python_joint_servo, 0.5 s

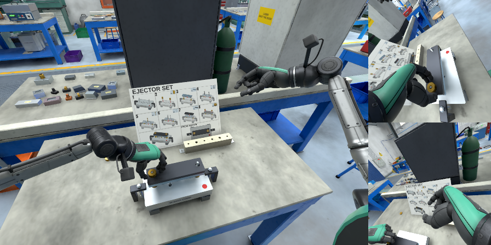R joints 21 44 13 93 88 -76 24, 517 -329 364, 6 84 -54, 100 -8 0, 16, tips 15 25 124, 15 68 125, 6 44 74, -10 40 66, -22 39 60. L joints 67 37 -86 102 73 -47 -6, 430 -7 146, -1 1 -100, -36 93 1, 37, tips 15 -21 125, 24 -73 125, 6 -72 125, -10 -40 66, -21 -39 59. Torso joints 370. Base. Head -15 39. Camera 93 -22 637, 73 -20 -65, -26 -97 1
right.servo_j([0.367, 0.764, 0.235, 1.623, 1.533, -1.323, 0.422])
right.gripper.move(0.016)
right.move_thumb(0.015, 0.025, 0.124)
right.move_index(0.015, 0.068, 0.125)
right.move_middle(0.006, 0.044, 0.074)
right.move_ring(-0.010, 0.040, 0.066)
right.move_little(-0.022, 0.039, 0.060)
left.servo_j([1.168, 0.654, -1.502, 1.772, 1.267, -0.822, -0.104])
left.gripper.move(0.037)
left.move_thumb(0.015, -0.021, 0.125)
left.move_index(0.024, -0.073, 0.125)
left.move_middle(0.006, -0.072, 0.125)
left.move_ring(-0.010, -0.040, 0.066)
left.move_little(-0.021, -0.039, 0.059)
torso.move(0.370)
base.move(0.000, 0.000, 0.000)
head.move(-0.261, 0.682)

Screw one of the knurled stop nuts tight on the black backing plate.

right.servo_j([0.367, 0.764, 0.236, 1.622, 1.533, -1.323, 0.421])
right.gripper.move(0.015)
right.move_thumb(0.015, 0.026, 0.124)
right.move_index(0.015, 0.069, 0.125)
right.move_ring(-0.010, 0.040, 0.065)
right.move_little(-0.021, 0.039, 0.059)
left.servo_j([1.030, 0.577, -1.441, 1.945, 0.510, -1.233, 1.079])
left.move_thumb(0.015, -0.020, 0.125)
head.move(-0.261, 0.680)
